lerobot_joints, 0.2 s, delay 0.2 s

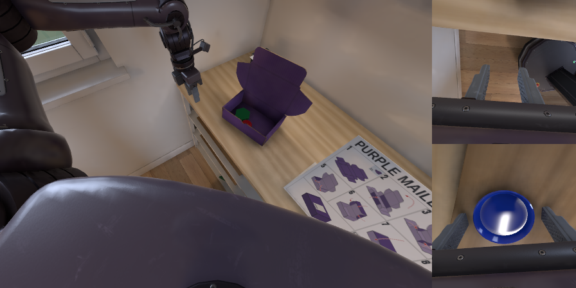R joints 80 67 -124 33 -60 33 -7, 369 -721 23, 0 0 -100, -95 30 0, 106. L joints 114 42 -119 94 -72 21 -79, 522 214 192, 0 -10 -99, -64 -76 8, 40. Torso joints 739. Base. Camera 118 14 631, 45 12 -88, 26 -97 0
{"right_j1.pos": 80.3, "right_j2.pos": 67.5, "right_j3.pos": -123.9, "right_j4.pos": 32.7, "right_j5.pos": -59.9, "right_j6.pos": 32.7, "right_j7.pos": -7.3, "right_grip.pos": 96, "left_j1.pos": 114.5, "left_j2.pos": 42.3, "left_j3.pos": -118.5, "left_j4.pos": 94.2, "left_j5.pos": -72.1, "left_j6.pos": 20.7, "left_j7.pos": -79.3, "left_grip.pos": 36, "t1.pos": 738.9, "forward.pos": 0.0, "left.pos": 0.0, "turn_left.pos": 0.0}

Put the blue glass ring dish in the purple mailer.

{"right_j1.pos": 80.4, "right_j2.pos": 67.6, "right_j3.pos": -123.9, "right_j4.pos": 32.8, "right_j5.pos": -60.0, "right_j6.pos": 32.6, "right_j7.pos": -7.3, "right_grip.pos": 70, "left_j1.pos": 114.5, "left_j2.pos": 42.3, "left_j3.pos": -118.5, "left_j4.pos": 94.2, "left_j5.pos": -72.1, "left_j6.pos": 20.7, "left_j7.pos": -79.3, "left_grip.pos": 36, "t1.pos": 738.9, "forward.pos": 0.0, "left.pos": 0.1, "turn_left.pos": 0.0}
